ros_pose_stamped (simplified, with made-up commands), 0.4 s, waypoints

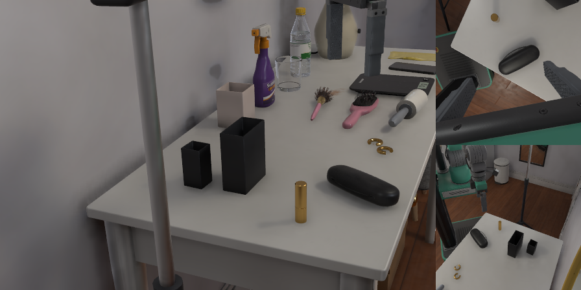R 120 -453 280, 0 0 -100, 0 -100 0, 110. Camera 642 393 547, -28 -88 -39, -94 33 -5
pose: {position: {x: 0.1204, y: -0.4526, z: 0.2803}, orientation: {x: 1.000, y: 0.000, z: 0.000, w: 0.000}}
gripper: {position: 0.1100}

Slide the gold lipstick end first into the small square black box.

pose: {position: {x: 0.1319, y: -0.4497, z: 0.2634}, orientation: {x: 0.999, y: -0.030, z: 0.015, w: 0.004}}
gripper: {position: 0.0700}
